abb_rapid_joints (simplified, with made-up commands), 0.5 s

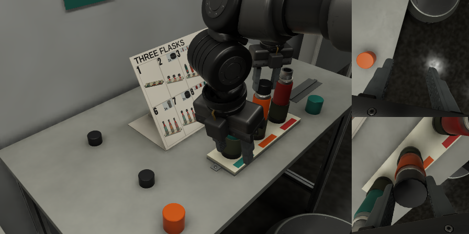R joints 111 0 -106 120 -66 10 95, 376 -18 198, 1 0 -100, -91 -40 0, 43. L joints 131 52 -133 110 -72 35 -155, 435 376 273, -19 -19 -96, -88 47 8, 48. Torso joints 759. Base. Camera 434 860 687, 19 -79 -58, -97 -23 0
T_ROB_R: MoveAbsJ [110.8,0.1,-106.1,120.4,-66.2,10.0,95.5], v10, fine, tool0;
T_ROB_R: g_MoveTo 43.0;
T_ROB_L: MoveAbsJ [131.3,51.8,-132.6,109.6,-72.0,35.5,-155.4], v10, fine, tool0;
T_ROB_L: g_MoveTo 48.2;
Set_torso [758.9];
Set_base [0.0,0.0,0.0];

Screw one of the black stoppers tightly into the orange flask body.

T_ROB_R: MoveAbsJ [107.5,0.4,-105.3,119.5,-68.6,8.1,130.9], v30, fine, tool0;
T_ROB_R: g_MoveTo 32.2;
T_ROB_L: MoveAbsJ [131.1,51.4,-132.7,109.0,-72.0,35.7,-155.7], v10, fine, tool0;
Set_base [0.2,0.0,0.0];
